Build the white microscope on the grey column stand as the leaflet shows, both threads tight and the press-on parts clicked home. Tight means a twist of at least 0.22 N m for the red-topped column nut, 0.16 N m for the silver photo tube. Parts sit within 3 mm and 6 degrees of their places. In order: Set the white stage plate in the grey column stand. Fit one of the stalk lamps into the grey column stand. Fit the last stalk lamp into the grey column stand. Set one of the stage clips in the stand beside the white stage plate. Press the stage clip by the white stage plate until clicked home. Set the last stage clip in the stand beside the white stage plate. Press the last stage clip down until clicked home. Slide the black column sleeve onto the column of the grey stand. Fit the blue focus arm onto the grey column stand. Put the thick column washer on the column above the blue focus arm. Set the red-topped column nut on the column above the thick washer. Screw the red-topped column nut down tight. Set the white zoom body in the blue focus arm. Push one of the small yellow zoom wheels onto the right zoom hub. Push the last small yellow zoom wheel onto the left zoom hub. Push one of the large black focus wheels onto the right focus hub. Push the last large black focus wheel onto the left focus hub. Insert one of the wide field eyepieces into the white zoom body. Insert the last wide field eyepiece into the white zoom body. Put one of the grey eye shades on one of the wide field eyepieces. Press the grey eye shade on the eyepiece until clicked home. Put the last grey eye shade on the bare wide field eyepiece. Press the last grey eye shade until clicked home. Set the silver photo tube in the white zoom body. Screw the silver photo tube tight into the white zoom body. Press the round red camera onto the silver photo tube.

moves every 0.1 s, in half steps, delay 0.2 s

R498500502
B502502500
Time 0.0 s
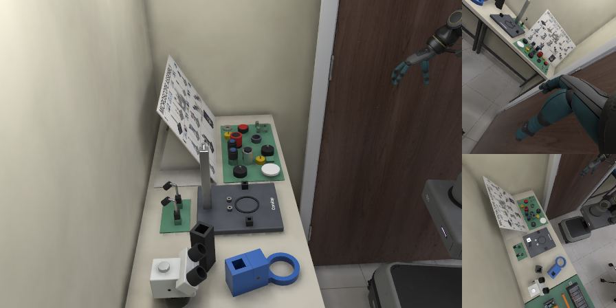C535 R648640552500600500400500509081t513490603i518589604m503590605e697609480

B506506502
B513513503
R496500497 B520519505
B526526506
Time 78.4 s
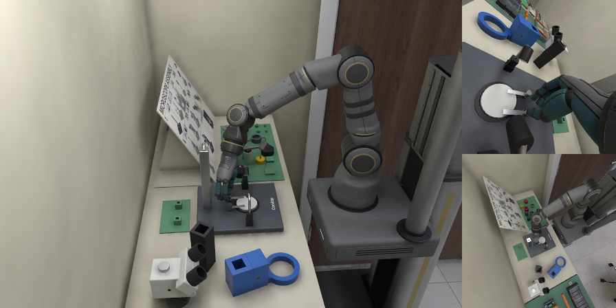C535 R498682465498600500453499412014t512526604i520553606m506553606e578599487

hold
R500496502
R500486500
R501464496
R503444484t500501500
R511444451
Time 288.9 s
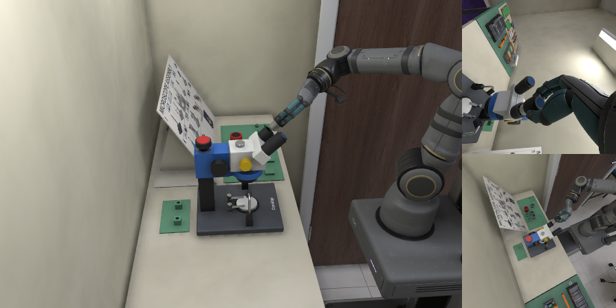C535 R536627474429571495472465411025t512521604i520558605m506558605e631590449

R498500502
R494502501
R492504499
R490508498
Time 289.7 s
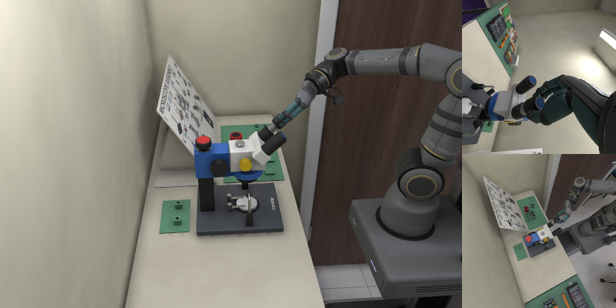C535 R534629473429571494472465411025t512521604i520558605m506558605e629590450

R490508500
R490508500t502519494
R490510500
R488510500
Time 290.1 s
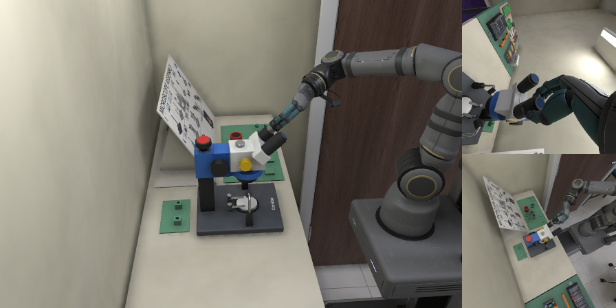C535 R532631473429571494472465411025t512521604i520558605m506558605e628589450

R488510500
R488508500
R490508500
hold
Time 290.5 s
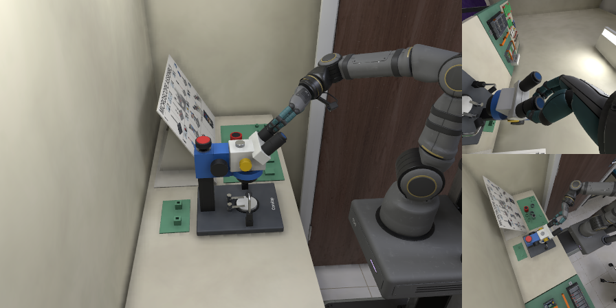C535 R530632473429571494472465411025t512521604i520558605m506558605e626589451

hold
R494504499
R498500500
hold
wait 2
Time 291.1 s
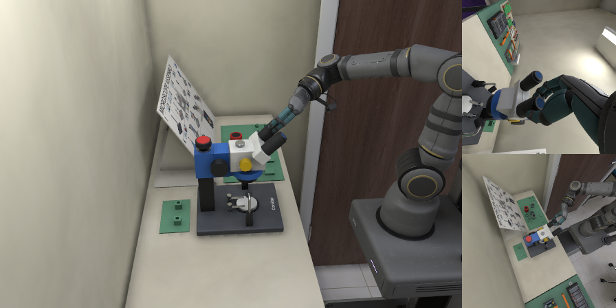C535 R530632473429571494472465411025t512521604i520558605m506558605e626589451

hold
Rt503519495i498490497
Rt502512497i499493498m500494498
Rt500503500i500498500m500498500
R498500502t499500500i500501500m500501500
Rt499499500i500502500m500502500
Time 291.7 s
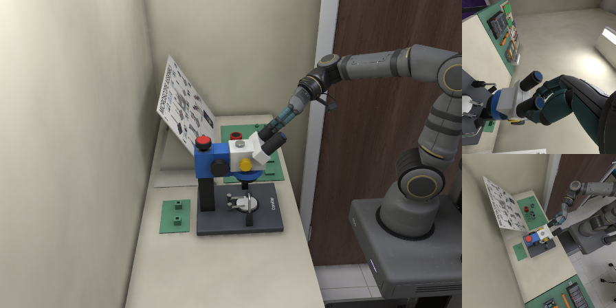C535 R530632473429571494472465411027t513519605i520558605m506559605e626589451

R504494501t500499500i500502500m500502500
R522478502t500498500i500503500m500503500
R538460505498500500500t500493500i500506500m500507500
R549452511493506495500i500506500m500506500
R544460527488514488500
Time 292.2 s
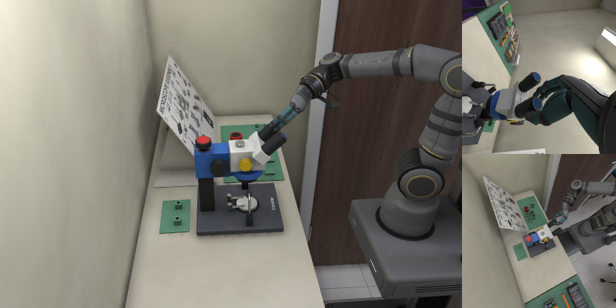C535 R533629473429571494472465411034t512516605i520562605m506563605e629590450

R529488561476528475500t500498500
R510518596470540466500t500498500i500502500m500502500
R491546622465548461500t500497500i500503500m500503500
R479564634469552461500
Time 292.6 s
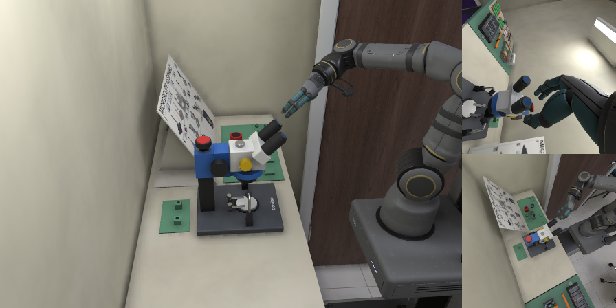C535 R540627485440580495451459423043t512511605i520567605m506567605e630590449

R470576639473552462500
R468584638477552463500
R464588636480552466500
R463592631484552466500
